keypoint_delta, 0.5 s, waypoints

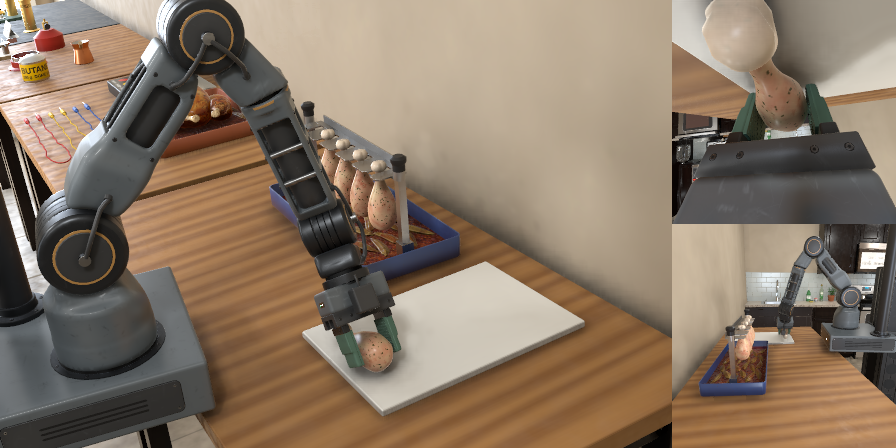R -16 695 1008, 27 83 -49, 88 -1 47, 50. Base. Camera 734, -4 44 90, 100 10 0

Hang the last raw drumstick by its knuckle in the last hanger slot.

R490444519502518530498506514 B500500500
